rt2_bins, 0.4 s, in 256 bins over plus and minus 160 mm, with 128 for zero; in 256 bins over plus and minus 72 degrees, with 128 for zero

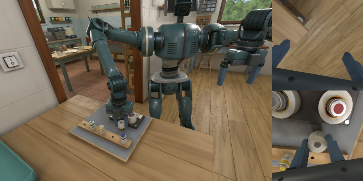R 450 -376 55, 0 -1 -100, 20 98 -1, 35. L 473 88 258, 0 0 -100, 0 100 0, 110. Base. Camera 900 -312 478, -88 2 -48, 5 100 -4

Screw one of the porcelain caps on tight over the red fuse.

0 117 139 174 128 128 128 255 128 128 128 128 128 128 0 128 128 128
